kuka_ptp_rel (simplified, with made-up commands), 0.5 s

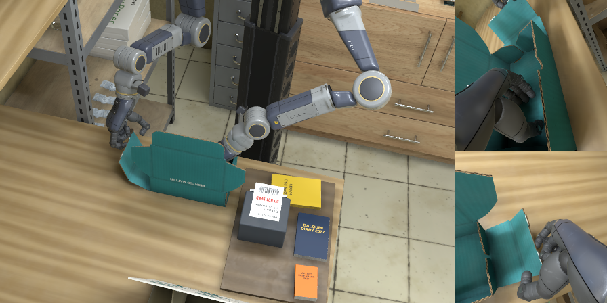R joints -37 9 42 94 1 -77 30, 466 -157 928, -12 42 -90, 85 -42 -32, 26, tips 16 17 107, 17 72 106, 6 44 74, -10 40 66, -22 39 60. L joints 46 54 -121 85 41 -25 6, 428 61 867, 9 4 -99, -51 86 -1, 39, tips 13 -19 124, 20 -73 124, 4 -73 125, -12 -75 122, -27 -76 109. Torso joints 748. Base. Camera 1414 523 2174, -62 -26 -74, -45 89 6

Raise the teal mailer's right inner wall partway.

R: PTP_REL {A1 -9.81, A2 -6.45, A3 -8.47, A4 8.59, A5 -8.66, A6 3.89, A7 11.33}
R: GRIP(27.6)
R: SET_index({index_x 0.0, index_y 3.5, index_z 1.7})
L: GRIP(24.0)
